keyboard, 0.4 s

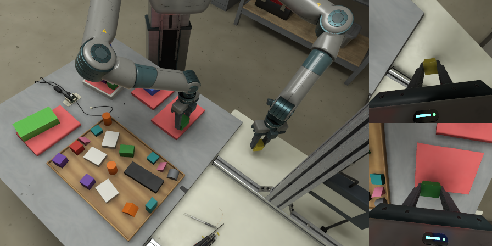R 94 952 656, 0 100 0, 63 0 78, 57. L 428 948 558, 0 100 0, 99 0 16, 38. Base. Camera 1015, 9 82 56, 99 -11 0

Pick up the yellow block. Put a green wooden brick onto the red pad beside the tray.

R> d1 f20 s1 i1 q1 x10 L> x38
